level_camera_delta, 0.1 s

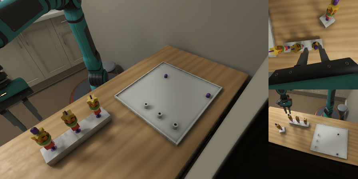R -329 339 231, 26 94 -21, -64 0 -77, 35. Camera 540, -4 70 72, 100 6 0

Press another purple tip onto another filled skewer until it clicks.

R534489531500497500496
